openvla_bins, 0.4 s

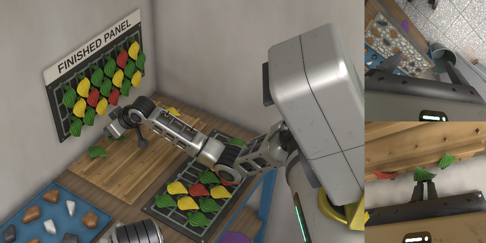R -226 30 1424, -55 30 78, -56 56 -61, 11. L -57 321 754, 1 74 67, 4 67 -74, 110. Base. Camera 1042, -1 -74 -67

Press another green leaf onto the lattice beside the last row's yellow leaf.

190 150 99 126 127 128 20 128 128 128 128 128 128 255 128 128 128
